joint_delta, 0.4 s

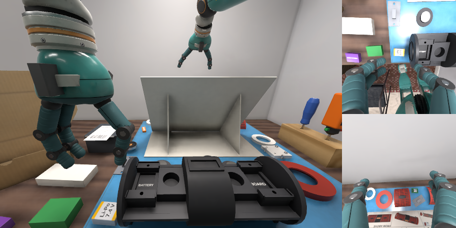R joints 107 38 -91 38 -97 54 -50, 791 -230 1124, 70 -11 -70, -16 -99 0, 126, tips 0 -75 146, 12 74 147, -12 74 147. L joints 86 48 -67 116 -91 93 -18, 375 81 958, 0 1 -100, -23 -97 -1, 61, tips 0 42 146, 12 -36 147, -12 -36 147. Torso joints 482. Base. Head -9 19. Camera 200 -15 1081, 93 -15 -32, -16 -99 0

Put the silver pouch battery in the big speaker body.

R498488504476506500485500 L460484468489445469489483t500492499i500505500m500505500
